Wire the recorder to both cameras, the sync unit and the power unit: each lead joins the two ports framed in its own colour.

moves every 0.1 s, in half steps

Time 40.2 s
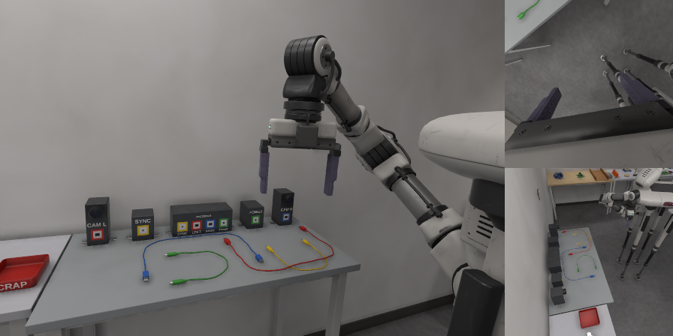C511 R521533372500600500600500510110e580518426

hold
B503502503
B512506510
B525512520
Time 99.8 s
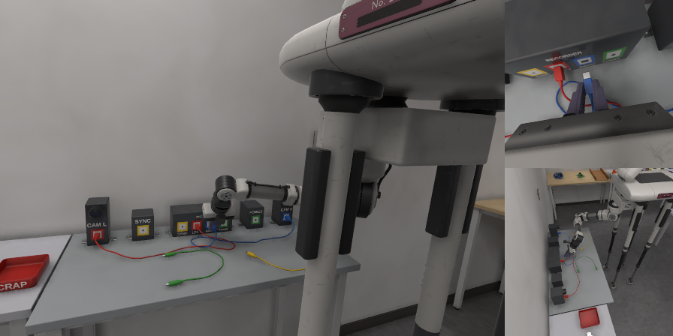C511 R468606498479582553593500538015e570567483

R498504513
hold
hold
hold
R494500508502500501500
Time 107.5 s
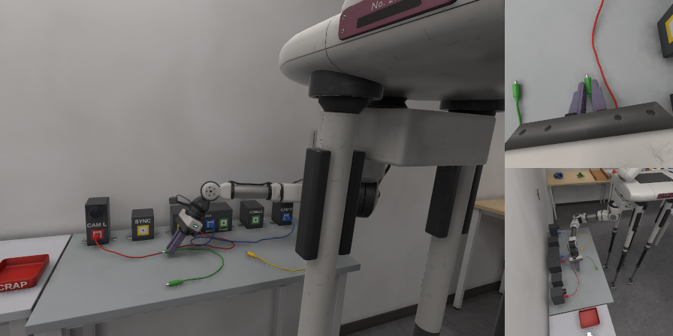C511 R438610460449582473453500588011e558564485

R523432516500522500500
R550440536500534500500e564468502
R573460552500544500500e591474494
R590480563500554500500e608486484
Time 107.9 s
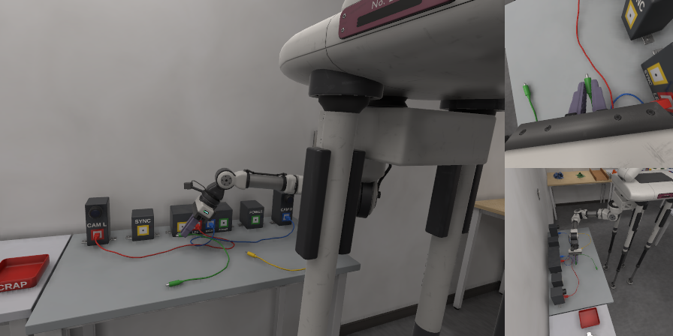C511 R449600468444582487477500597011e570558486

R596494565500560500500e607498474
R599500567500564500500e603504466
R601502568498568499500e594508462
R600502570498572499500e583512460
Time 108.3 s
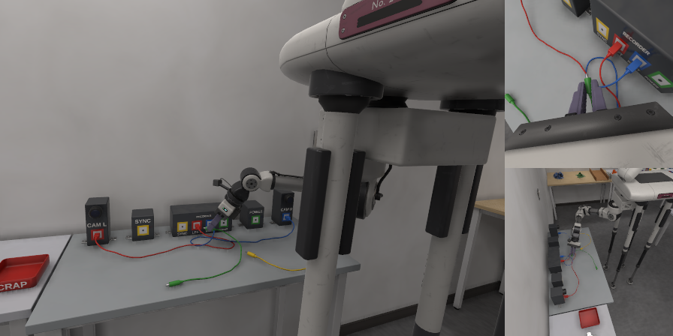C511 R470599482444582513523500597011e591558479

R600502570500574500500e571514459
R601502571500574500500e564514459
R604502571500572500500e553512461
R603502572498568499500e546510464
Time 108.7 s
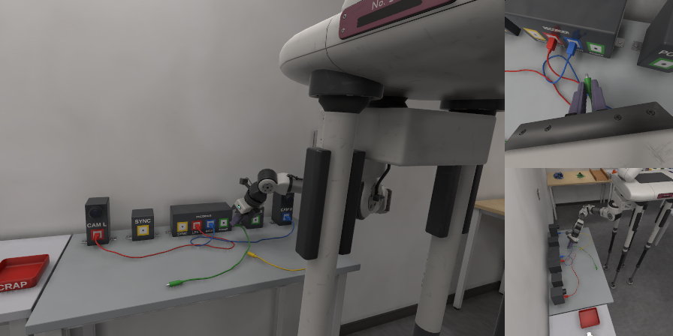C511 R490600497457581539568501573011e605561470

R600504570498562499500e540510466
R594510571498554499500e533510469
R584518569501546498500e528512473
R561528560501534498500e514514483
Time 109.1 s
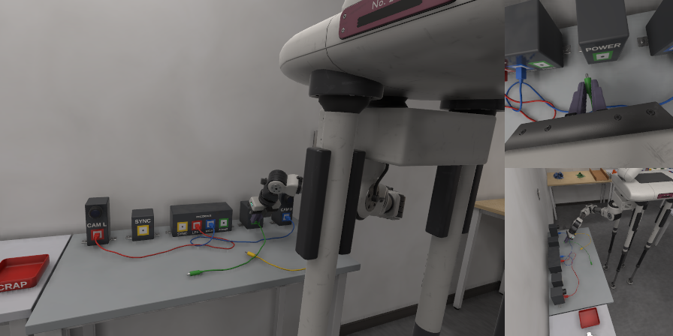C511 R509602511474582552590501544011e612564464

R536534551501522498500e503514492
R515526539500512500500
R503512528
R497504515
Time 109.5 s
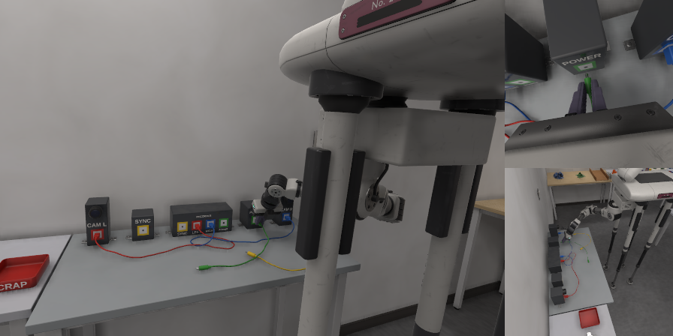C511 R512607519478582553593501537011e612566463

hold
R500500500
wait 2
R501498503501500498500
R498498506
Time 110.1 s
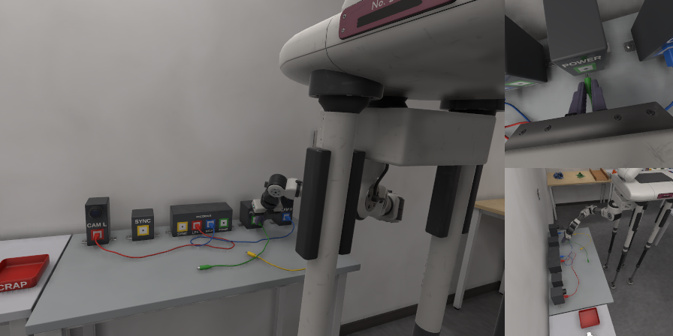C511 R512606519478582554593500537011e612566463

R498498511501500498500
R497500512
R494500513
R493500514
